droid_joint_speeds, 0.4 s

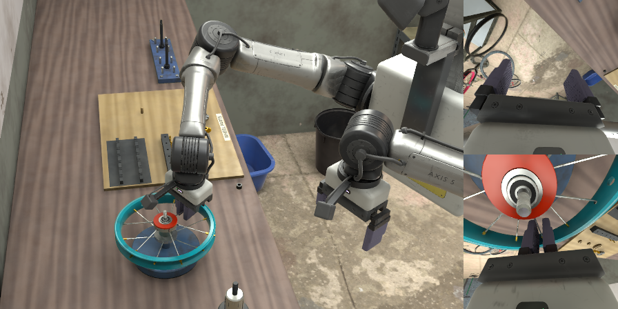R joints 112 36 -120 92 -75 83 39, 561 -240 935, -7 -15 -99, 18 -97 13, 10. L joints 122 32 -98 94 118 -97 62, 500 136 1140, 0 0 -100, 0 -100 0, 94. Torso joints 223. Base. Camera 1157 561 1830, -54 -60 -60, -77 64 5

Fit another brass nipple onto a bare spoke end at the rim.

[0.08, 0.05, 0.05, 0.01, 0.03, 0.13, -0.26, 0.89, 0.00, 0.00, 0.00, 0.00, 0.00, 0.00, 0.00, 0.00, 0.000, 0.000, 0.000, 0.000]
